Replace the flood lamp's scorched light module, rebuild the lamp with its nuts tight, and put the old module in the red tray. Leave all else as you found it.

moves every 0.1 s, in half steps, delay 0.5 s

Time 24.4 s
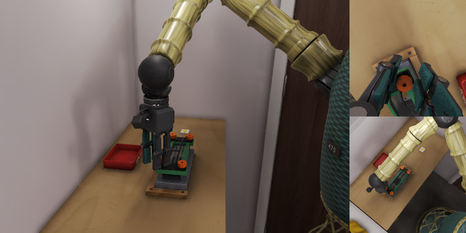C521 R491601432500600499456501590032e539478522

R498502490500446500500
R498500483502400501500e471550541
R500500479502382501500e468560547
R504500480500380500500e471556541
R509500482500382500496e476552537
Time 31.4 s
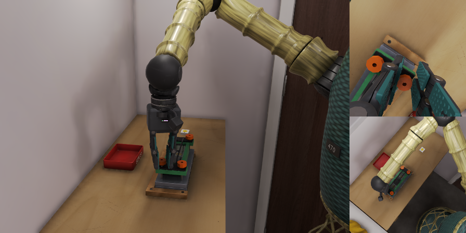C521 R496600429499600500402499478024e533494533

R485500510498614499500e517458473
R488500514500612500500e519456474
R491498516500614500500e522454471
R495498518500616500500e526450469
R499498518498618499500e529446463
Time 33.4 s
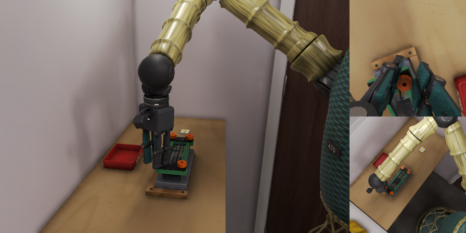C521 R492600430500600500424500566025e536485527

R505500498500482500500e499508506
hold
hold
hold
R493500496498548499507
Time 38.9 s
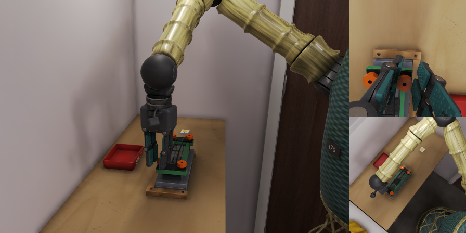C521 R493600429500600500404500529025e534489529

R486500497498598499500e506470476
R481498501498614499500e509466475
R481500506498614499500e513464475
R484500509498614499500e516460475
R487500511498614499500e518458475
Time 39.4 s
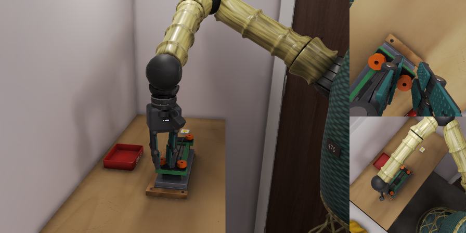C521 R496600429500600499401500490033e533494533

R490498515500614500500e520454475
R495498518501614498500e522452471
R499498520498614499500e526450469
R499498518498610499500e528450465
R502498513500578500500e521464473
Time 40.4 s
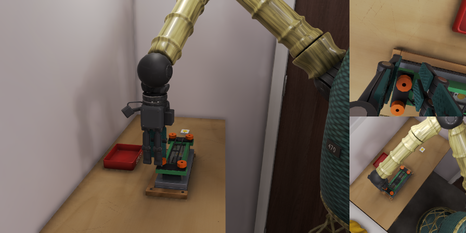C521 R490600435500600499530501595032e542474520

R508500481500386500500e477550531
R511500483500386500500e480546528
R515500485500386500500e483544527
R518500487500386500500e485544528
R518500492498388499500e487542529
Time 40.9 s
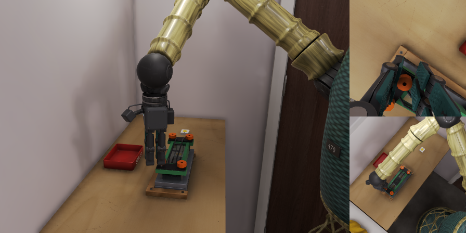C521 R490600433500600500474500597024e539479523

R521500495498388499500e490540531
R517500498500410500500e494532524
R510502498500448500500
R505500498500476500500
R504500497
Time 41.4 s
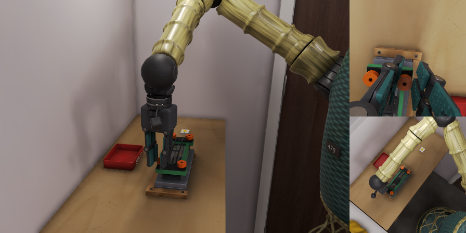C521 R494600429500600500403500525024e534490530

hold
hold
hold
R501496498
R501492498
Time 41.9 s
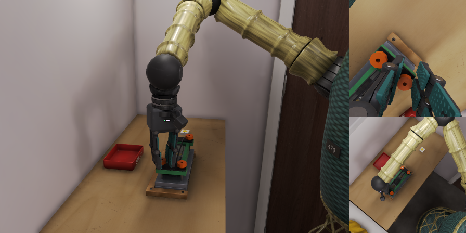C521 R496600429499600500405499468024e533497535

R503490499
R501492498
hold
hold
hold
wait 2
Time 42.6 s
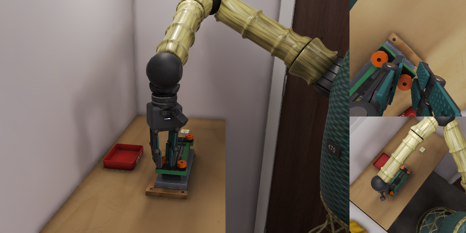C521 R496598429500600500405500469024e533496535

Re506482494
Re516450475
Re525426457
R504498497e528422447
Re529424445
Re529428441
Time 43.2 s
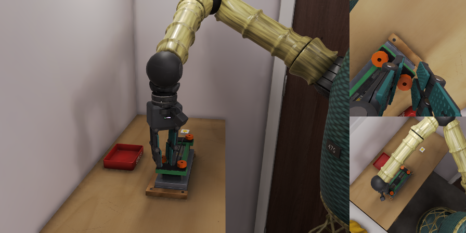C521 R496598429500600500405500469024e533496535

Re531432437
Re532438436
Re532440431
Re531444430
Re531450430
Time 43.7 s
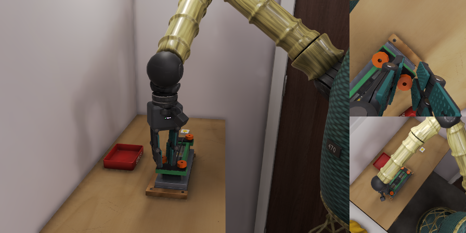C521 R497598429500600500405500469024e539479524

R501500498500498500500e532456428
Re530460427
Re528464431
Re528468431
Re527474433
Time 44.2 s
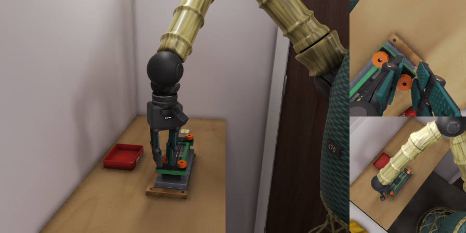C521 R497598429500600500405500469024e547463506

Re527476433
Re526480435
Re523484440
hold
hold
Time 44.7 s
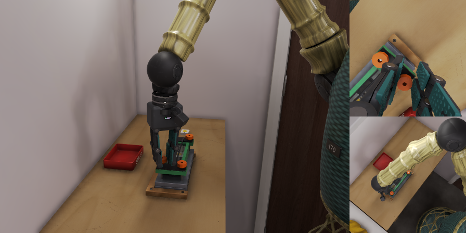C521 R497598429500600499405500469024e555452487

hold
R500486504501502498493
R498472508501506498500e519488503
R497470519500516500500e525484504
R495478534500528500500
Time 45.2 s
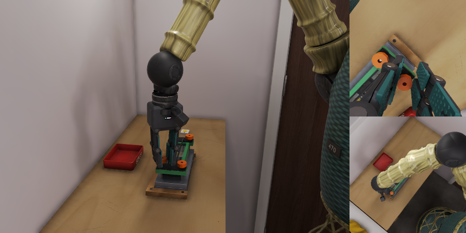C521 R497598429500600499405499469024e560448473

R491488559500546500500
R486498581500564500500
R483502595500578500500
R482502601500584500500
R482502606501586498500
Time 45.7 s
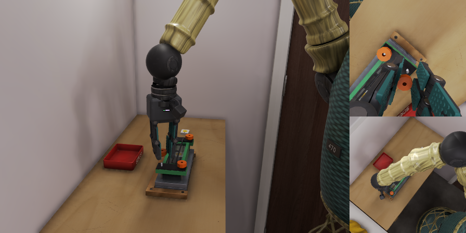C521 R496593433500600499402500480024e565445474

R482504606503586499500
R482504606503588499500
R482506606502588501500e489506478
R483510604500586500500e478512481
R481518603500586500500e469520486
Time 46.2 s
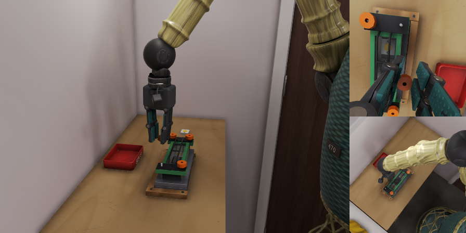C521 R492593456500600498409501542024e568443475

R481528603503584499500e459528492
R483536600503580499500e451532494
R482538597502580501500e445536498
R482542597502580501500e442542503
R484544598500580500500e442546507
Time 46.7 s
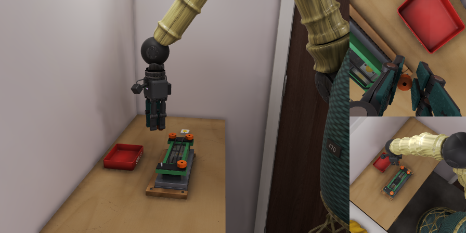C521 R487595487500600498477502597024e563446472

R485542596500580500500e442548510
R486538585503572499500
R488534569503558499500
R492536545502538501500
R495540527500522500500
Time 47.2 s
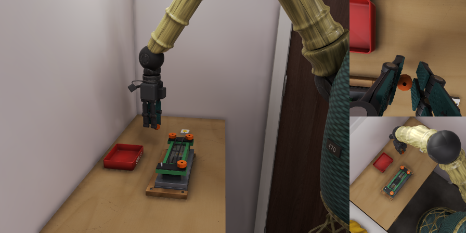C521 R483605511500600499543501590024e552453473

R498538512500510500500
R501528503
R502514496
R502504496
hold
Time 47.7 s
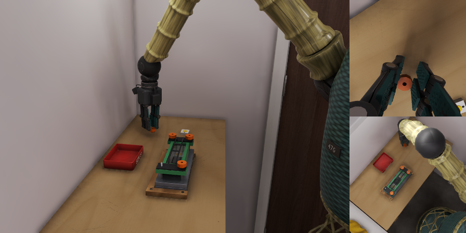C521 R480616531500600499584501554024e537467478

R501504498500500500500
R500500500
hold
hold
hold
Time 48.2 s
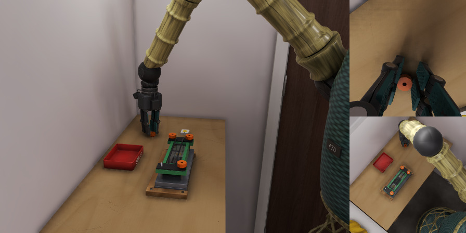C521 R480619531500600499585501553024e536469479

R501500498500500500513
hold
hold
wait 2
R501486498
R503468495500498500500
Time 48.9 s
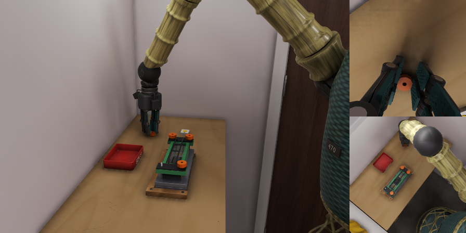C521 R480619531500600499585501553024e536468479

R512454482500494500500
R525450466500490500500
R543452446500484500500
R557456428500478500503
R562456418500474500500
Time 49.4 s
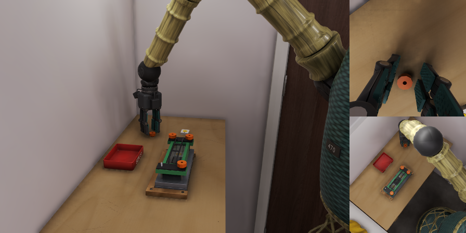C521 R480618531500600499585501553037e536468479

R563456416500474500500
R565458417500474500500
R565462417501472498500e576458448
R567470413499472497500e572464450
R567480409498472499500e570468458
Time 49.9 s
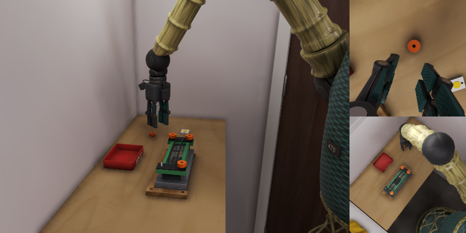C521 R490605518499600499576501565040e549456471

R568492412498472499500e564472469
R565500417498474499500
R553504431498478499500
R536504449498484499500
R520504472
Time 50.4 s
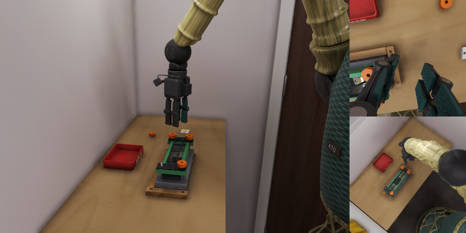C521 R509595492499600500555501583040e573442455

hold
hold
hold
R497508496500500500495
R497516496
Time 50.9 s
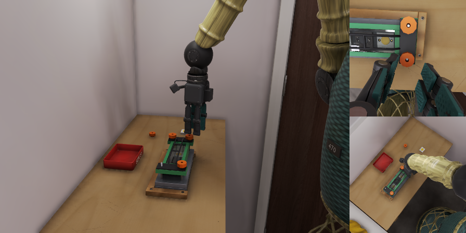C521 R521596477499600500540501592040e583438450

R496522498
R498520499
R501512498
R501502498500498500482
hold
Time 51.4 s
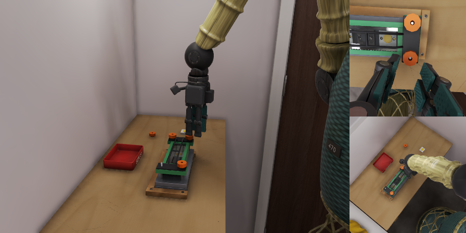C521 R521597476500600499540501592035e582438451

R500500500
hold
R499500502500492500500
R501500507500452500490
R500500516502406501500
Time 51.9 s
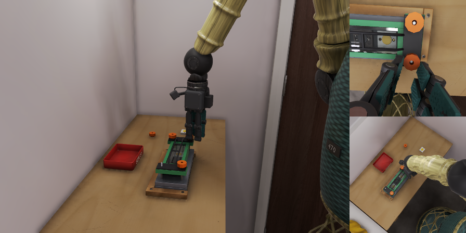C521 R521600476500600499540501592025e579440452

R499500520502382501500
R494498520500380500500
R490498519500380500500
R487498516499380502500e498504597
R483498511499380502500e498508597
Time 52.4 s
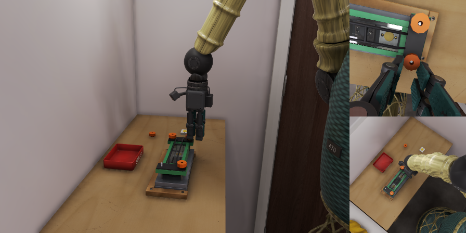C521 R521600477500600499517501599024e578439456

R480498507501380503500
R480498503499380502500
R479498500499388502500
R485498499499422502500
R494498499499468502510
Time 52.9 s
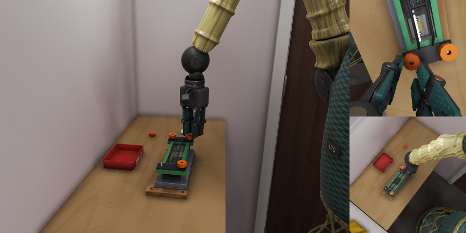C521 R519601482501600500419501559024e579438483

R507498499499534502508
R516498500499590502500
R521500495499616502500
R520500493500620500500
R519500490498620499500
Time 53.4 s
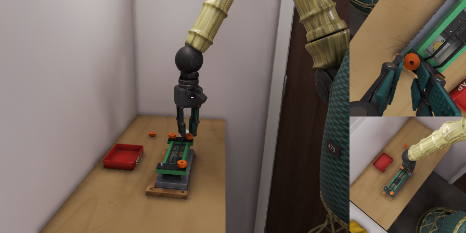C521 R515601483501600500404501472024e577443507

R517500486498620499500e505492398
R513500484498620499500e500496394
R509500480500618500500e499502395
R502500479500618500500e499508395
R501500480498610499500
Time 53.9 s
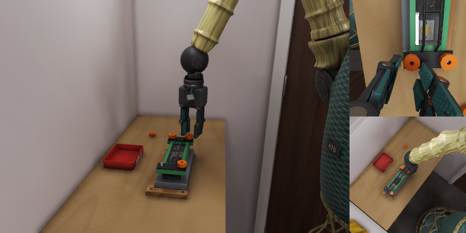C521 R519600481500600499424500564032e579438485

R499500486498578499500
R498500495500534500490
R501500507500466500500
R502498517500408500500
R500498521500382500500
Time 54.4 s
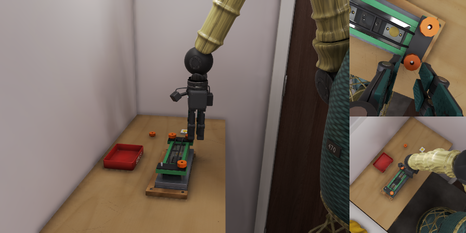C521 R521600477500600500512500599032e579438462

R496498520500378500500
R491498518500380500500
R487498516500380500500e497504598
R483498511499380502500
R483498507499380502500
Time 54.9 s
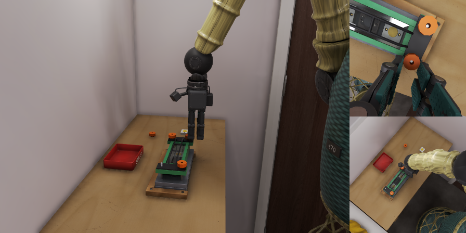C521 R521600478500600500495500600025e579438461

R480498503499382502500
R480498499499388502500
R486498497499422502500
R495498497499468502510
R505498498499534502507
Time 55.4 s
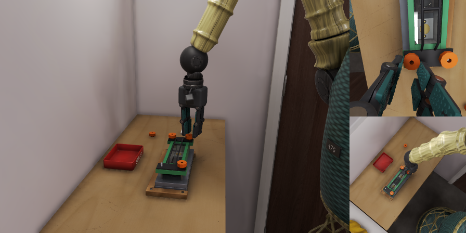C521 R518600483501600500408501539025e578439488

R516498500499592502500
R522500496500618500500e508474396
R520500493500618500500e507480395
R517500489498618499500e505486398
R516500488498620499500e506492401
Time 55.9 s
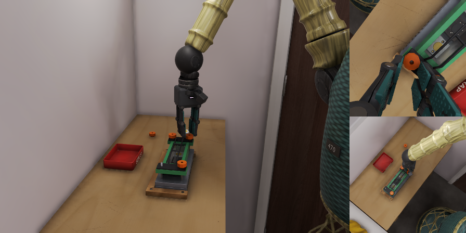C521 R515600483501600500403501474033e577443508

R513500484500618500500e503496402
R509500480500616500500e501502401
R504500480498618499500e498508397
R500500479498612499500e498512399
R499500486500576500500e498510431
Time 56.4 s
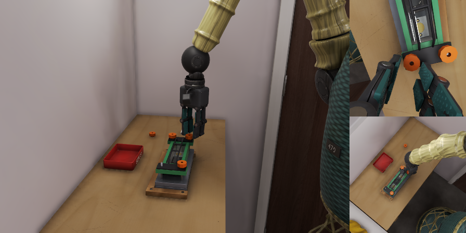C521 R520600481500600499440501580032e579438478

R498500495500532500490e499506472
R501500507500466500500
R502498517500410500500
R499498520500384500500
R496498520500380500500
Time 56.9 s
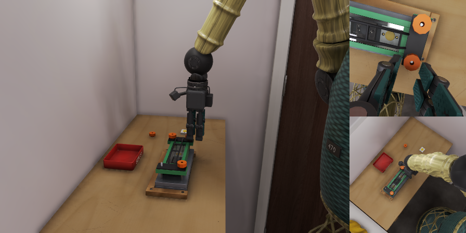C521 R521600476500600500530501596032e579439456

R490498519500378500496
R487498516500380500500
R483498511499382502500e498508597
R482498508499382502500
R480498503499380502500
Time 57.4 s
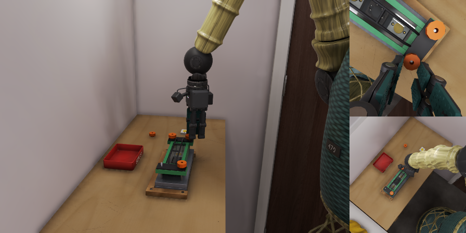C521 R521600479500600500473500596026e579438467

R480498499499388502500
R488498498499424502500
R492498498499460502500
R496498498499486502500
hold
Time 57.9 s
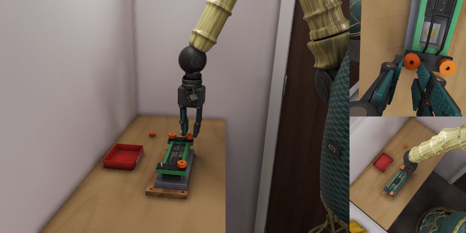C521 R516600483501600500400501506025e578441499

hold
R509498500499550502510
R518498501499600502507
R522498496500620500500
R521498491500620500500
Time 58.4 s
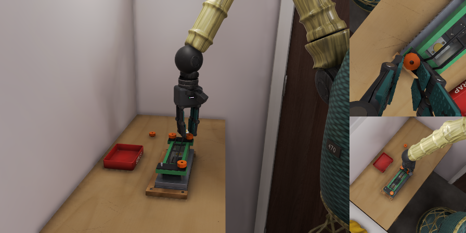C521 R515600483501600500405501468025e577444509

R519500490500620500500
R516500488498620499500e502492394
R511500483498618499500e501498396
R509500480498618499500e500502398
R504500480498620499500e499508395
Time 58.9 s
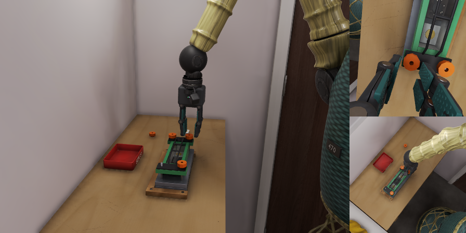C521 R518600482500600500411500546033e579439490

R501500480500612500500e498512399
R499500486501578498500e498512428
R498500495500532500490e499506472
R501500507500464500500
R502500517500410500500
